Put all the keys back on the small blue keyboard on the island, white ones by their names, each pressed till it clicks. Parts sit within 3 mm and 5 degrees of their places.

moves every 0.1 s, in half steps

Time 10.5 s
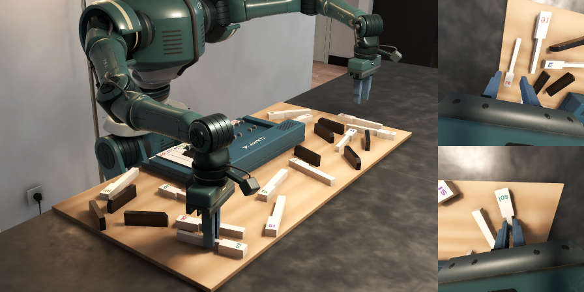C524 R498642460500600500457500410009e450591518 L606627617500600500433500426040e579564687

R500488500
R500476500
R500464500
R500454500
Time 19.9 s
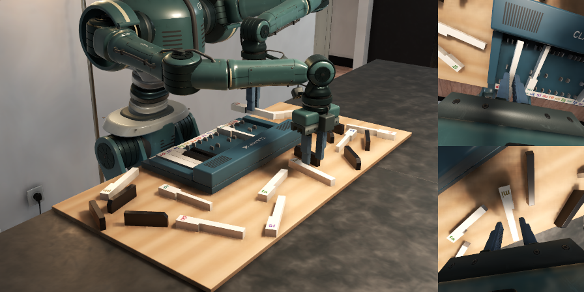C524 R557635535500600501581500558035e482582534 L525624595499600501436500423009e573557652

R500510502
hold
hold
hold
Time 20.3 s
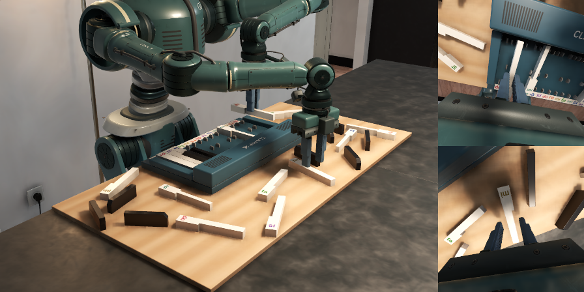C524 R557636535500600500581500558035e482582534 L525625595499600501436500423009e573557652

R496508501 L506514499498500500500
R494516503 L508530499
R496522503 L506536499498500500500
R500522502 L502530498
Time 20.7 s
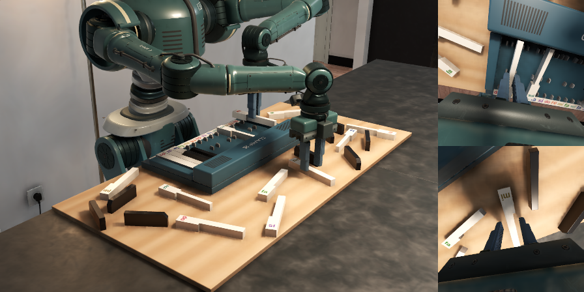C524 R557639536500600500581500558035e481584534 L526631595499600499436499423009e573560652

R500516500 L500524500
R500510500500500500465 L500520500
L500516500
L500514500
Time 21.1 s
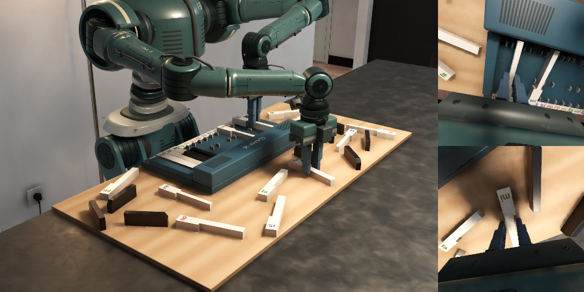C524 R557641536500600500581500558018e481585534 L526635595499600499436499423009e574562652

hold
hold
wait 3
R500494500 L500508500
R500488500 L502516500
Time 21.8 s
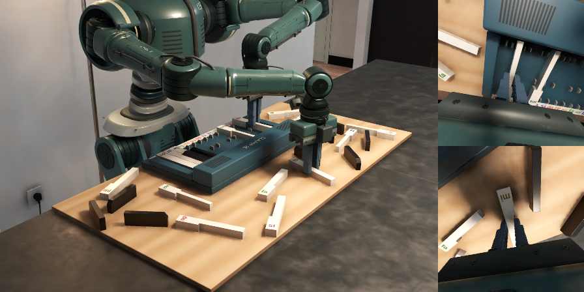C524 R557641536500600500581500558015e481585534 L526635595499600499436499423009e574563651

R500476500 L502518502
R500466500 L502518502
R502454500
R502450500
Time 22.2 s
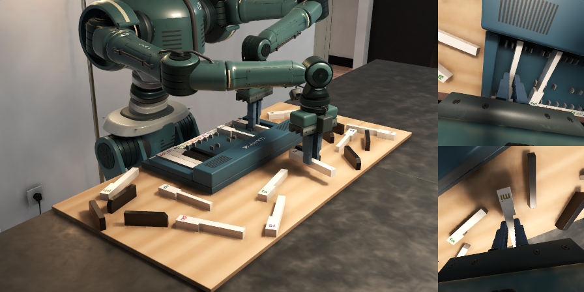C524 R557634536500600500581500558015e481581533 L526636595499600499436499423009e574564651

R502450500 L502510502
R502454498 L502506500
R502466498 L502504500
R502478500
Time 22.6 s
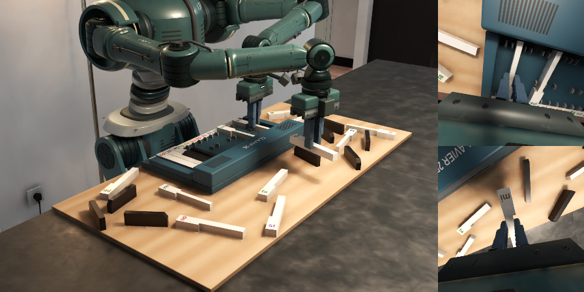C524 R557625536500600500581500558015e481577533 L526636595499600499436499423009e574564651

R500490500
R500496500
hold
hold
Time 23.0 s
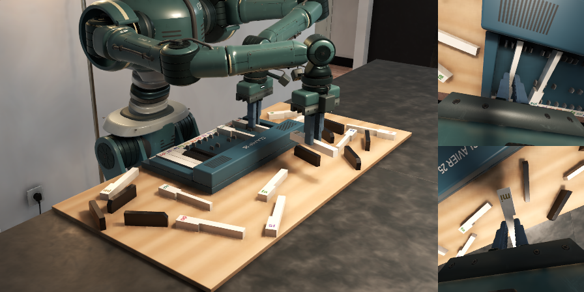C524 R557623536500600500581500558015e481576533 L526636595499600499436499423009e574564651

L500504500500500500510
L500502500500500500506
hold
L500496500
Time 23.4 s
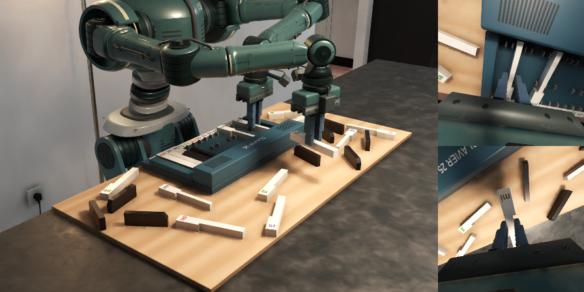C524 R557623536500600500581500558015e481576533 L526637595499600499436499423015e574564651

L500486500
L502476500
R497500507 L502466502
R491500516500498500500 L505460505500498500500
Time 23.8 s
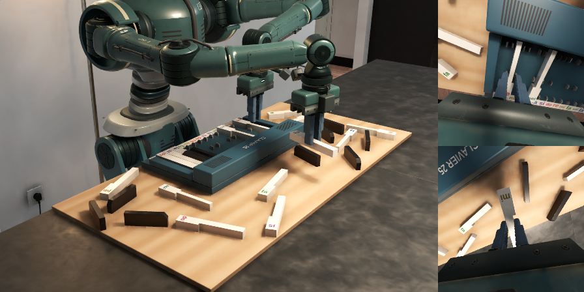C524 R556623537500600500581500558015e481576533 L526631595499600499436499423015e574561652

R478502536500496500500 L516464522500486500500e505474530
R464502561500492502500 L531474541502472500520
R450500586502490502500 L550488569502458500500
R442500601502488500500 L565496586502446500500
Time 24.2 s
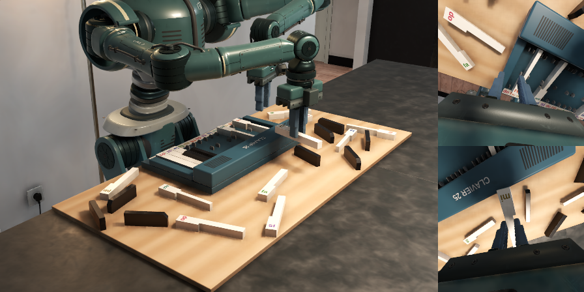C524 R548623550500600500577500563015e477577529 L534627606499600500456499410033e576558663

R435500608502486500500 L573500597500438498500
R434500611500486502500 L574502601502434498500e501504638
R434500611500486502500 L572512599502436500500
R434502611502486502500 L568520592502442500500
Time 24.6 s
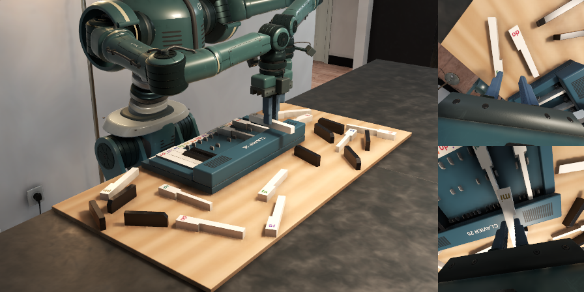C524 R533623573501600499570500571015e474579527 L550628626500600499501499400035e577560693

R438500604502486502500 L553530572502456500500
R445502593502488502500 L535536549502468500500
R457504570502492502500 L518534525
R473508545500494500500 L508524509500494498500
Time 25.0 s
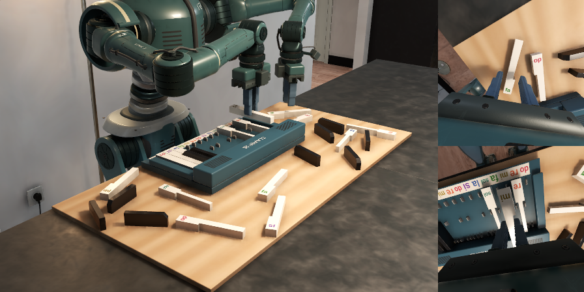C524 R523624590500600500565500576015e477581530 L557635635500600500520500402035e574565707

R488510522500496500500 L502512502
R495510509 L500504500
R500506500
hold
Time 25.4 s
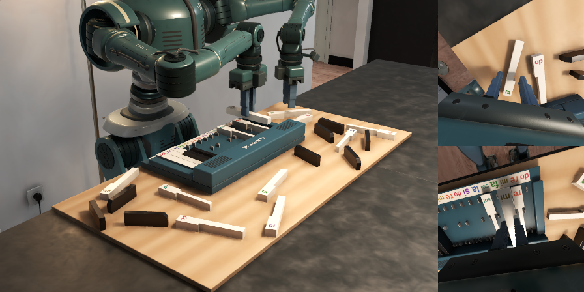C524 R522626591500600500564500577015e478582531 L557636635500600500521500402035e574566708

hold
R500500500
R500502500 L500502500
R502508498 L502510498
R504514497 L504520497
R504520497 L502524500
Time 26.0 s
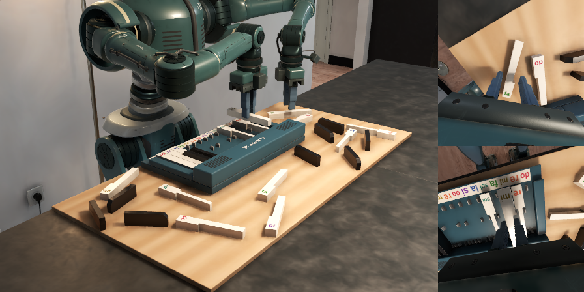C524 R522627591500600500564500577015e478583531 L557638635500600500520500402035e574567707

R502520498 L500522500
R498518500 L500516500
R498516500 L500510500502500500465
R500516500
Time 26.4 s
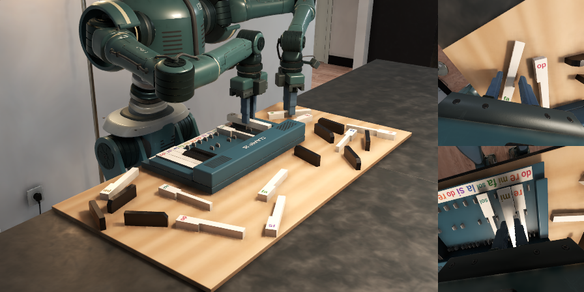C524 R522631591500600500564500577015e477585531 L557641635500600500520500402031e574568706

R500514500 L500500500500500500500
R500510500
R500504500498500498500
hold
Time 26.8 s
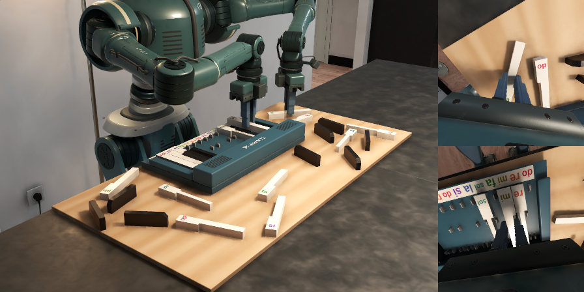C524 R522634591500600499564500577015e477586531 L557641635500600500521500402015e574568706

R500498500500500500500
hold
hold
hold
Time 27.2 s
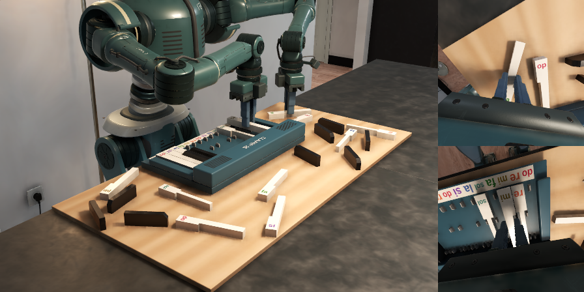C524 R522633591500600499564500577015e477586531 L557641635500600500520500402015e574568706

R500508500 L500494500
R500514500 L500488500
R500516498 L500476500e498482500
R500516498e496514501 L500466500e497480505
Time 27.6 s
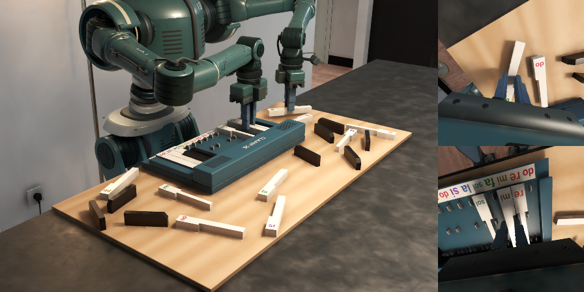C524 R522635591501600500564500577015e477587531 L557638635500600500521500402015e574566706

R500518498 L500454500
R498520498 L500450500
L500450498
L500456498
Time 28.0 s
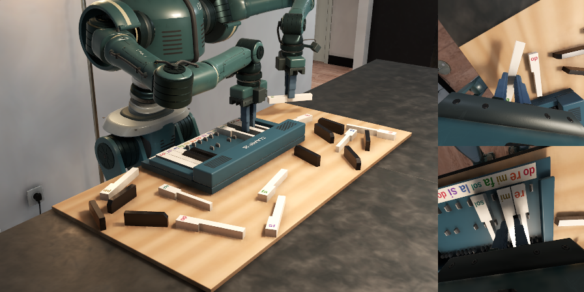C524 R522637591501600500564500577015e476588531 L557627635500600500520500402015e573563708

R500508500 L502466498
R500504500 L502478500
R500502500 L502488500
hold
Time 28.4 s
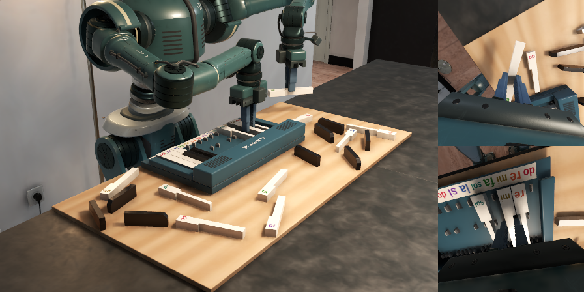C524 R522637591501600499564500577015e477588531 L557623635500600500520500402015e573561708

hold
hold
R500502500500500500510
R500502500500500500506
hold
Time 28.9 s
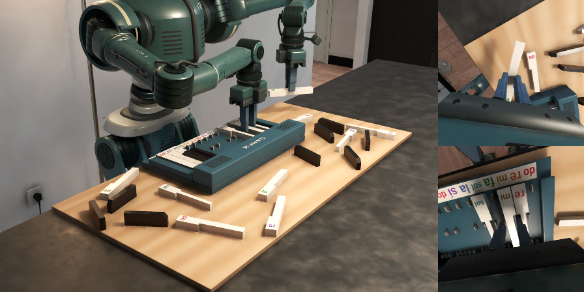C524 R522637591501600499564500577024e477588531 L557623635500600500520500402015e573561708

hold
hold
R500500500
R500494500
R500480500
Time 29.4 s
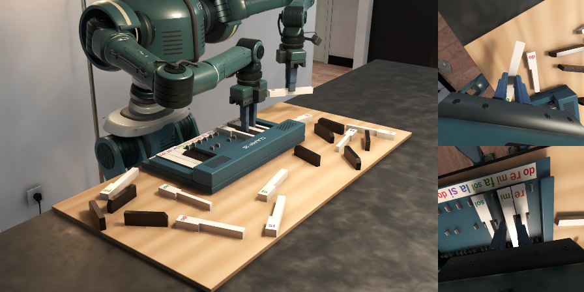C524 R522636591500600500564500577021e477588531 L557623635500600500520500402015e573561708

R502466498
R503456495500502500500
R503460479500512500500 L497500496500502500500
R506472454500526500500 L492498489500506500500
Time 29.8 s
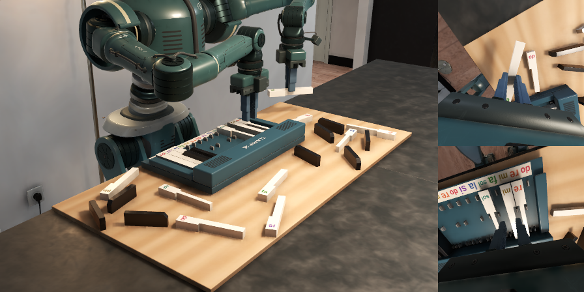C524 R523628588501600499569500573021e477584530 L557623635500600500519500402015e573561708

R511486419500544500513 L477498469500516500500
R516496390500560500500 L456500445500530500500
R516500369500572500500 L438500421500542500500e521472387
R517502361500576500500 L424500401498552500500e515470362
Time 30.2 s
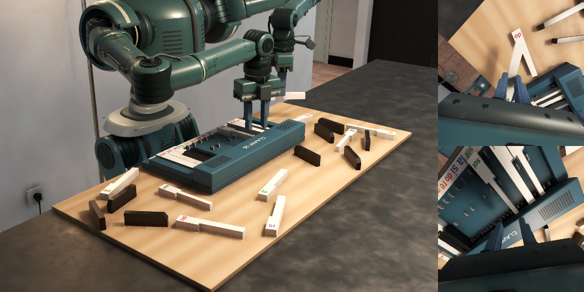C524 R526627564500600500594500535034e466582523 L547623622501600501495501400015e577558693

R518502357500578500500 L417500392498556500500
R519502359500578500500 L415500393500558500500
R519504361500576500500 L415500393500558500500
R518510367498572500500 L418500396498556502500e463498364
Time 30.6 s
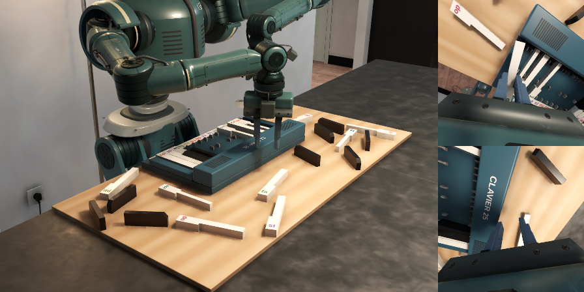C524 R531627535500600501598501480034e458582519 L529623599501600501455501411015e575555661

R514522388498562500500 L430502410498548502500
R511536419498546498500 L448506434498536500500
R506540452498526498500 L469510461498522500500
R503534479498510500500 L487512482498510500500
